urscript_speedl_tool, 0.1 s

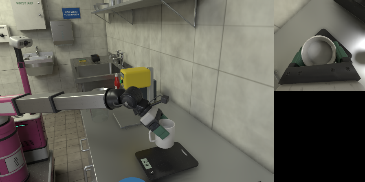R 100 415 681, 71 68 -18, -25 0 -97, 74. Camera 561, -1 35 94, 100 3 0

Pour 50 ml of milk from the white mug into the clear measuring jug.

speedl(in_tool([-0.037, -0.088, -0.199, 0.30, 0.00, -0.29]), a=5)
rq_move(82)
